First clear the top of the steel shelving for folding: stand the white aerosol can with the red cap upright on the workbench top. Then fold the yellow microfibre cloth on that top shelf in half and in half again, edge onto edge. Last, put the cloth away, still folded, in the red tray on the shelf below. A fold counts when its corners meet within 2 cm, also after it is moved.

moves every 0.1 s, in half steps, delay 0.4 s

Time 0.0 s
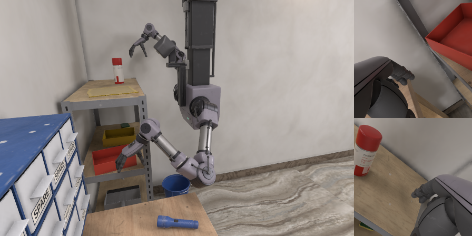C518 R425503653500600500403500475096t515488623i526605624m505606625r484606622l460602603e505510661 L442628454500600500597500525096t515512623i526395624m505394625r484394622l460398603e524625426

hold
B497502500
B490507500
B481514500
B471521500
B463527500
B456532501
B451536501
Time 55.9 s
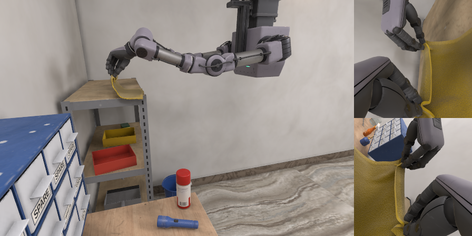C518 R417522517450586487483476404001t513535625i521552625m505551627r489547622l472548610e516513565 L426522481447584486560525424000t514462625i521448626m505447626r489453622l472452609e539514471

R521508506505500483500 L522510504504500485500
R529508507507500477500 L531510507507500477500
R535510508507500475500 L535510508506500473500
R537510509507500475500 L535508510506500473500
R535512508507498477500 L535510510505502476500
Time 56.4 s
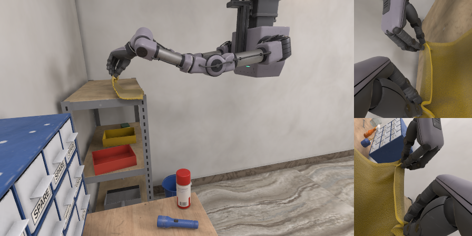C518 R419523517453588488482477404001t513535625i521552625m505551627r489547622l472548610e516513565 L428523481450586487561524425000t514462625i521448626m505447626r489453622l472452609e539514471

R531512507506498481500 L533510510506502481500
R523510507504498487500 L524510505504502487500
R515508504503498490500 L514508502502502492500
L506504502
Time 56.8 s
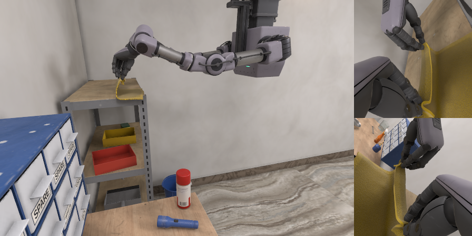C518 R426525519469595492479485403001t513535625i521552625m505551627r489547622l472548610e516512565 L435525483466594491565516425000t514463625i521448626m505447626r489453622l472452609e538513471

R502500501
hold
L500500500
hold
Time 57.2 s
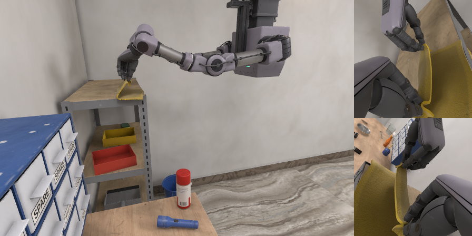C518 R432528521479598495479491403001t513535625i521552625m505551627r489547622l472548610e516512565 L441527484476597494565512425000t514463625i521448626m505448626r489453622l472452609e539514471

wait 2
R506504500501502496500 L502504499499502498500
R513508500501504490500 L507510496499506496500
R520516497503508484500 L512516493501510496500
R524522497505508483500 L514522494501512496500
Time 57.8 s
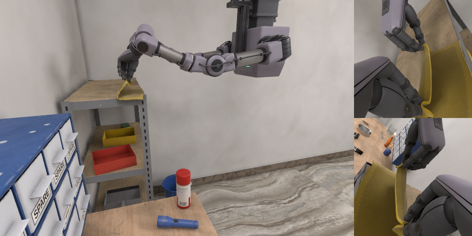C518 R432528521480598495479491403001t513535625i521552625m505551627r489547622l472548610e516512565 L441528485476597494565512425000t514463625i521448626m505448626r489453622l472452609e539514471

R525528499504506487500 L516528496500510492500
R523530500502504492500 L517530499501506490500
R520532504501502496500 L516532501503504490500
R513534504 L512532501502502492500
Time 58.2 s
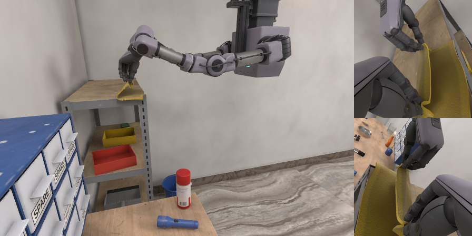C518 R435530520488599497475494403001t513535625i521551625m505551627r489547622l472548610e516513564 L443530484478597495561510421000t514463625i521448626m505448626r489453622l472452609e539514470

R508534502 L506532502500500494500
R502530501 L501530502
R500526500 L500526500
R500522500 L500520500
